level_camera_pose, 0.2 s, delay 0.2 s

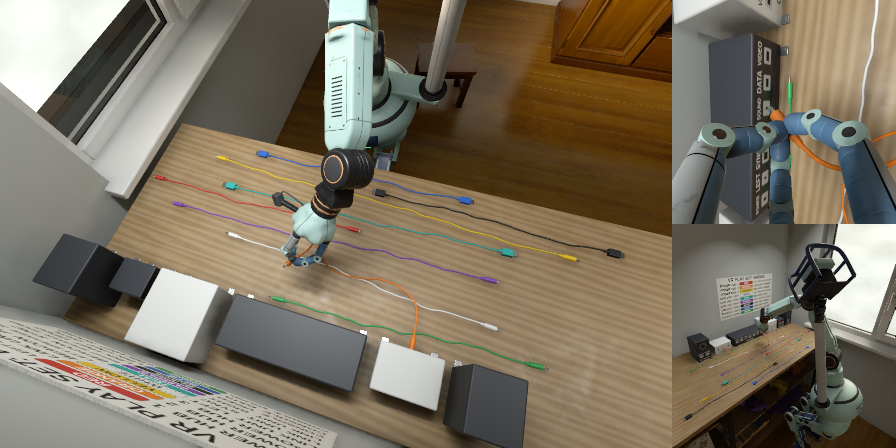R -135 731 252, -50 77 -40, 61 64 47, 0, tips 0 -4 141, 10 3 144, -10 1 144. Base. Camera 1649, -5 91 41, 100 6 0
R466683313450577460561564547000t500500500i500500500m500500500 B500500500

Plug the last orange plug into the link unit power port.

R492688304468576444540564565024t500516488i470486475m531487474
